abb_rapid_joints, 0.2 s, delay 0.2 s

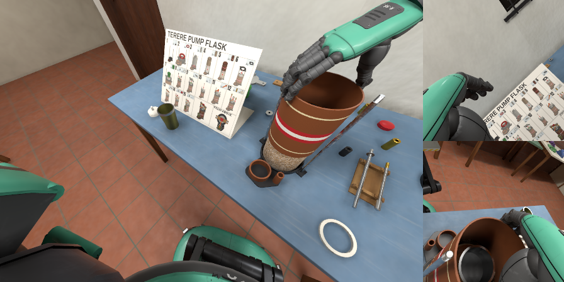R joints 104 44 -71 93 124 -90 -57, 477 -96 254, -1 2 -100, -37 93 2, 96, tips 14 -21 117, 21 119 115, 4 118 119, -12 115 117, -28 111 97. L joints 78 74 0 99 105 -97 -6, 431 371 471, 30 -21 -93, -76 54 -36, 96, tips 15 12 123, 21 -106 124, 4 -106 125, -13 -107 122, -28 -104 102. Torso joints 159. Base. Head 19 41. Camera 179 27 448, 53 24 -81, 31 -95 -8
T_ROB_R: MoveAbsJ [103.8,44.2,-70.6,93.0,124.4,-89.7,-57.1], vmax, fine, tool0;
T_ROB_R: g_MoveTo 96.0;
T_ROB_R: Set_thumb [14.2,-21.3,117.3];
T_ROB_R: Set_index [21.1,119.0,114.9];
T_ROB_R: Set_middle [4.2,118.0,118.7];
T_ROB_R: Set_ring [-12.3,114.7,116.9];
T_ROB_R: Set_little [-27.8,110.6,97.1];
T_ROB_L: MoveAbsJ [77.6,73.7,0.0,99.1,104.9,-97.5,-6.2], vmax, fine, tool0;
T_ROB_L: g_MoveTo 96.0;
T_ROB_L: Set_thumb [15.1,12.0,123.1];
T_ROB_L: Set_index [21.1,-105.7,124.2];
T_ROB_L: Set_middle [4.0,-106.2,125.3];
T_ROB_L: Set_ring [-12.5,-106.9,121.5];
T_ROB_L: Set_little [-28.1,-104.4,102.2];
Set_torso [159.0];
Set_base [0.0,0.0,0.0];
Set_head [18.9,41.3];

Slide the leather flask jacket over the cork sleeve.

T_ROB_R: MoveAbsJ [98.4,46.6,-73.9,96.4,121.4,-84.1,-60.8], vmax, fine, tool0;
T_ROB_R: Set_thumb [13.1,-13.3,120.3];
T_ROB_R: Set_index [19.7,112.1,117.9];
T_ROB_R: Set_middle [5.1,108.1,121.7];
T_ROB_R: Set_ring [-11.3,108.6,119.0];
T_ROB_L: MoveAbsJ [77.3,73.7,0.1,99.2,104.8,-97.4,-6.2], vmax, fine, tool0;
Set_base [0.1,0.0,0.0];
